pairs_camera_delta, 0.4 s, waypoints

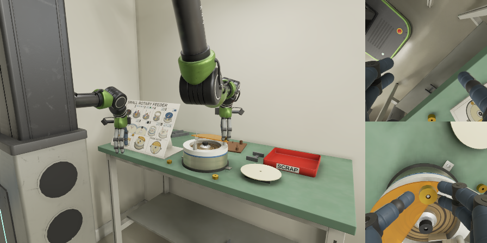R 195 68 1013, 1 99 15, 0 15 -99, 31, tips 0 -25 145, 12 24 147, -12 24 147. L -270 111 986, 1 98 20, 0 -20 98, 88, tips 0 53 146, 12 -52 147, -12 -52 147. Base. Camera 409, -1 -98 -20

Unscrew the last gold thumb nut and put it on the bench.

R: position x=+1 y=+0 z=-1 rotation rx=+0.1 ry=-0.9 rz=-0.7 grip=-10 thumb thumb_x=+0 thumb_y=+4 thumb_z=+0 index index_x=+0 index_y=-5 index_z=+0 middle middle_x=+0 middle_y=-5 middle_z=+0 | L: position x=+0 y=+0 z=+0 grip=+1 thumb thumb_x=+0 thumb_y=+0 thumb_z=+0 index index_x=+0 index_y=+0 index_z=+0 middle middle_x=+0 middle_y=+0 middle_z=+0 | base forward=+0 left=+0 turn_left=+0.0
